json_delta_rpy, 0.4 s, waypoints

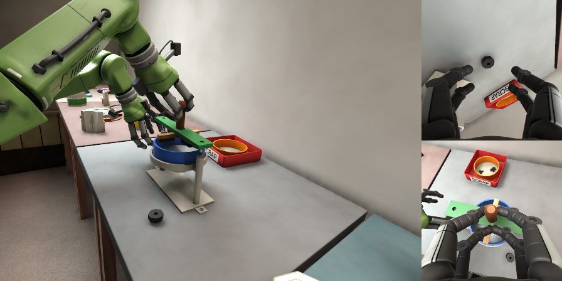R 415 -13 222, 61 20 -77, 31 -95 0, 14, tips 18 -16 145, 18 15 145, -18 5 143, -18 -4 143. L 431 194 80, 50 -1 -87, 59 74 33, 65, tips 18 41 147, 18 -40 147, -18 -40 147, -18 40 147. Base. Camera 161 -502 355, 56 75 -34, 82 -56 11

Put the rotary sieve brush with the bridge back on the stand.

{"right": {"position": {"x": 1.0, "y": 0.6, "z": -26.9}, "rotation": {"roll": 0.0, "pitch": 0.0, "yaw": 0.1}, "grip": 0.00, "thumb": {"thumb_x": 0.1, "thumb_y": 23.8, "thumb_z": -12.6}, "index": {"index_x": 0.0, "index_y": -34.4, "index_z": -19.9}, "middle": {"middle_x": 0.0, "middle_y": -28.1, "middle_z": -19.1}, "ring": {"ring_x": 0.0, "ring_y": 28.2, "ring_z": -19.0}}, "left": {"position": {"x": -0.2, "y": -0.1, "z": 0.1}, "thumb": {"thumb_x": 0.0, "thumb_y": -0.2, "thumb_z": 0.0}, "index": {"index_x": 0.0, "index_y": 0.1, "index_z": 0.1}, "middle": {"middle_x": 0.0, "middle_y": -0.4, "middle_z": 0.0}, "ring": {"ring_x": 0.0, "ring_y": 0.4, "ring_z": 0.0}}, "base": {"forward": 0.2, "left": -0.1, "turn_left": 0.0}}
